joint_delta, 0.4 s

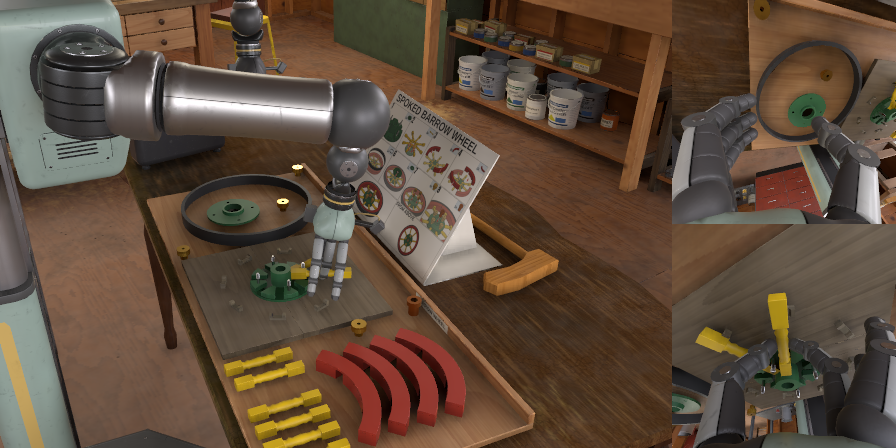R joints 83 21 -110 91 -69 5 -88, 457 -81 818, -20 5 -98, -38 -93 3, 11, tips 0 -17 145, 23 91 138, 0 12 147, -23 91 138. L joints 118 66 -133 97 -69 23 -148, 476 410 957, -7 -23 -97, 6 -97 23, 64, tips 0 42 145, 23 -39 147, 0 -39 147, -23 -39 147. Torso joints 769. Base. Camera 20 -1168 1587, 34 80 -49, 92 -40 0

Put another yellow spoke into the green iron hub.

R493498497495506496497489t500504498i500500500m500493498r500500500 L500500500500500500500501t500500500i500500500m500500500r500500500 B500500500
